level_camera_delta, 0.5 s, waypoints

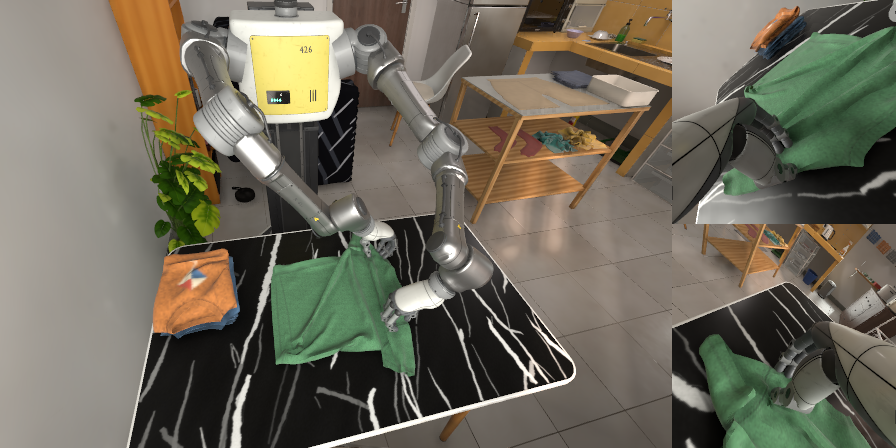R 149 709 658, 0 100 0, 92 0 39, 23, tips 15 31 134, 25 70 136, 7 70 135, -11 71 131. L 193 709 432, 0 100 0, 99 0 16, 23, tips 15 -31 134, 25 -71 135, 7 -71 135, -11 -71 131. Base. Camera 1461, 3 67 74, 100 -4 0

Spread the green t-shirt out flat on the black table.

R500502500500500500499t500500500i500500500m500500500r500500500 L501503500500500500501t500500500i500500500m500500500r500500500 B500500500
